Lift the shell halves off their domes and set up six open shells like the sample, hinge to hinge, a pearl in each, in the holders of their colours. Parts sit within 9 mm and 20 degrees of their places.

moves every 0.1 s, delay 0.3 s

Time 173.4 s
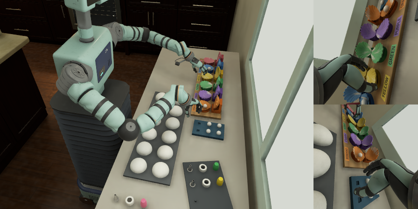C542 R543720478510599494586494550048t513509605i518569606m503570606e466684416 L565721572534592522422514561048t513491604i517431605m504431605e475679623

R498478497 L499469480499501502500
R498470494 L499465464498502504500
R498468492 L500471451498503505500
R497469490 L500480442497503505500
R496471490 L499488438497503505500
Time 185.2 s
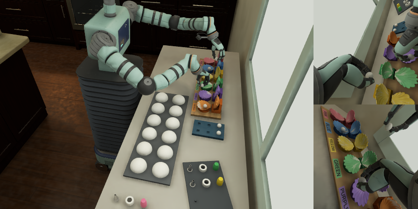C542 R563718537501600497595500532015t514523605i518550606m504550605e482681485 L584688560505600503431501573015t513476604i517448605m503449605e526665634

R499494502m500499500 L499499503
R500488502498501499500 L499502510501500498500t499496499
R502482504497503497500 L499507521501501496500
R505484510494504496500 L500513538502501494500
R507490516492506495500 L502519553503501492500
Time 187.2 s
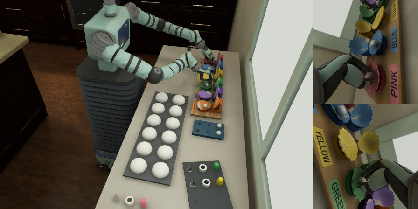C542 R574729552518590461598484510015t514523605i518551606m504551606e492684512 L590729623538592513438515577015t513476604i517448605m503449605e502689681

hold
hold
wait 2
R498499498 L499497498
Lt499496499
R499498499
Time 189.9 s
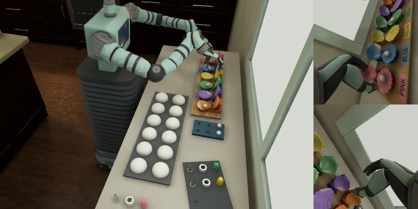C542 R575687529512596473597482481048t513509604i518570605m504570605e494671499 L581709624536593505432522570048t513491605i518430605m503431606e499682690

R502506439511520497500 L477481504491494502500
R501513440511520497500 L476483504492495502500
R501521442511519498500 L477485504493495502500e485498511
R501529446510517498500 L479486504493495502500
R501539454508515498500 L482488503494496502500
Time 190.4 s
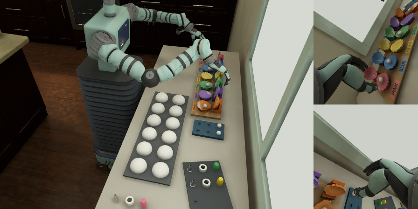C542 R576687496509599491581487443048t513509604i518570605m504570605e488670487 L568699627532594493424530557048t513491605i518430605m503431606e491679698

R501547463506512498500 L485491502495497501500
R500551476504508499500 L490494502496498500500
R500550488502504499500 L494496501498499500500
R499539495500502499500
R499525499
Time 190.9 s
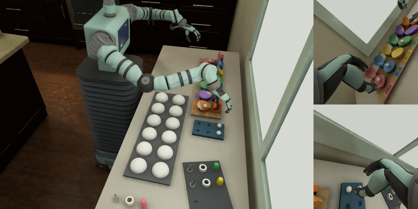C542 R577708470511599505561497421048t513509604i518570605m504570605e483674482 L558693628531594484419534548048t513491605i518430605m503431606e483677704

R499513501
R498504501
hold
R499499500
hold
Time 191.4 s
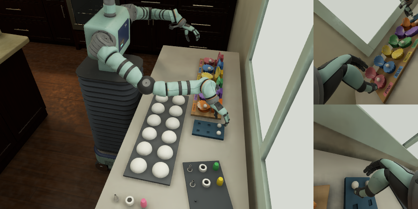C542 R577724468512599505559497419048t513509604i518570605m504570605e483679485 L557693628531594483419535547048t513491605i518430605m503431606e482676705

hold
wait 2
R498498501 L498498501
hold
L499499500
R499498500
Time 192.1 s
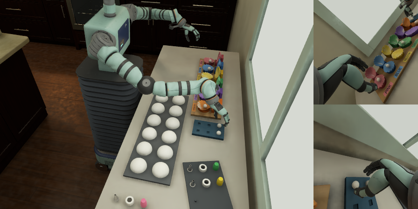C542 R577724468512599505559497419048t513509604i518570605m504570605e483680485 L557693628531594483419535547048t513491605i518430605m503431606e482676705

hold
hold
R498504500t500506500i500495500m500495500
R498509501
R498515501i500495500m500495500
R499518500t500504500i500495500m500495500
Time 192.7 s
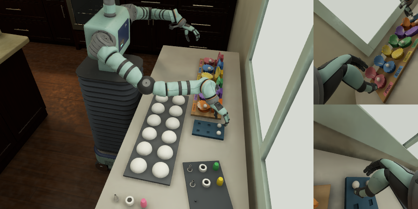C542 R577724468512599505559497419048t513509604i518569605m504570605e483680485 L557693629531594483419535547048t513491605i518430605m503431606e482676705

R499513500t500504500i500495500m500495500
R498506500i500495500m500495500
R498502500t500504500i500496500m500495500
Rt500504500i500496500m500495500
Rt500504500i500496500m500495500
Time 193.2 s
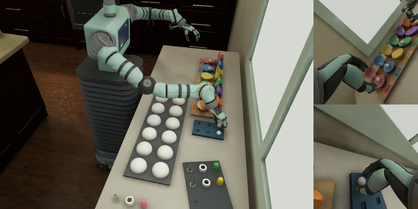C542 R577732469512599505559497419032t513517604i518561605m504561605e483682488 L557693629531594483419535547048t513491605i518430605m503431606e482676705

Rt500504500i500496500m500495500
Rt500504500i500496500m500495500
Rt500504500i500496500m500495500
R498496500t499500500i500495500m500501500
R498493500t500503499i500499499m500499499e502495497
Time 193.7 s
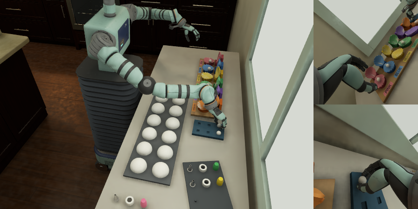C542 R577733469512599505559497419020t513522604i518555605m504554605e483682488 L557693629531594483419535547048t513491605i518430605m503431606e482676705

R498486500t500505499i500499499
R498476501500499501500t501507499m500497500
R498463508499496501500t500505499i500498500
R497454517496493500500
R494455528493488501500i500497499m500497499
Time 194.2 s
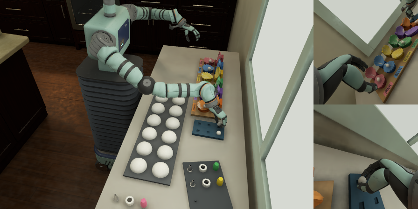C542 R577729469511599505559497419017t513523604i518553605m504553605e483681486 L557693629531594483419535547048t513491605i518430605m503431606e482676705

R492462539491483501500
R492471546489479501500e499499497
R491480551488478502500e501499501
R491488553488477502500
R491495553488476502500
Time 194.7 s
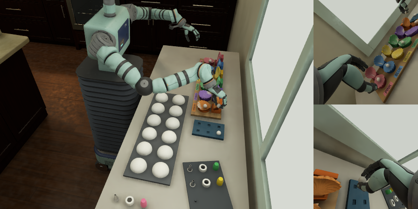C542 R575707483510599495576489436016t513524604i518553605m503552606e481679482 L557693629531594483419535547048t513491605i518430605m503431606e481676705

R490503553487476501500
R490510551488477501500
R491521548489479502500
R492532542490482501500e502509512
R494539529494487501500
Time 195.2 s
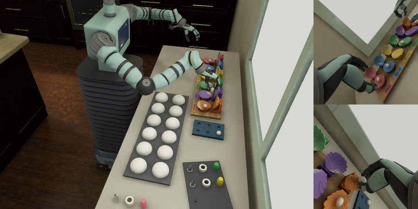C542 R571705512514596475596480479016t513524604i518553605m503552606e482680484 L557693629531594483419535547048t513491605i518430605m503431606e482676705

R495541515497492501500
R497532506
R498520501
R498510499
R499503499
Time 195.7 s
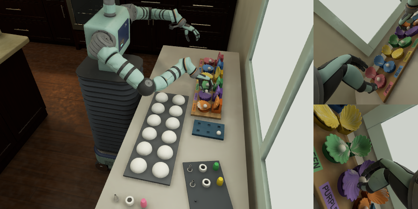C542 R568724528519592466598482506016t513524604i518553605m503552606e482687490 L557693629531594483419535547048t513491605i518430605m503431606e482676705

hold
hold
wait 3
R499498498
hold
hold
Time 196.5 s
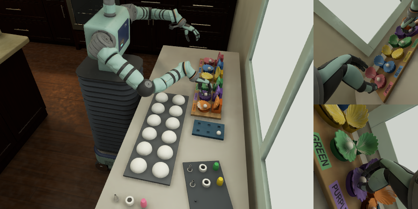C542 R568729529519592467598482506016t513524604i518553605m503552606e481689492 L557693629531594483419535547048t513491605i518430605m503431606e482676705

hold
Rt500502500i500499500m500499499
R499497500t501500500i500499500m500499500
R499496500t500499500i500501500m500501500
R498495499t500498500i500502500m500502500
R498494499t500498500i500503500m500503500
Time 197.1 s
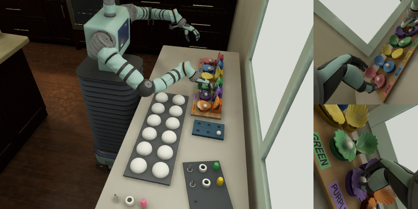C542 R568728528519592467598482506016t513524604i518553605m503552605e481689491 L557693629531594483419535547048t513491605i518430605m503431606e482676705

R499491499t500497500i500503500m500504500
R499482499t500492500i500509500m500511500
R499471498t500487500i500514501m500515500e505488495
R499457495t500490500e507482491
R499446489i500507500e507478489
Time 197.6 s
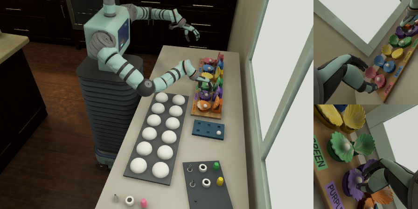C542 R568725528519592467598482506023t513520605i518556605m503556606e481688491 L557693629531594483419535547048t513491605i518430605m503431606e482676705

R500443479501499501500e504475484
R502446467502499502500e500472480
R503457455502499503500
R503467447503499503500
R503479441503499503500
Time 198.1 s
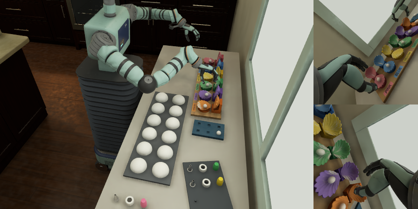C542 R569699521519593468598482507047t513509605i518569605m503570606e484678485 L557693629531594483419535547048t513491605i518430605m503431606e482676705

R504489438503499503500
R504500438503499503500
R504508439503499503500
R504517442502499503500
R504526446502499502500
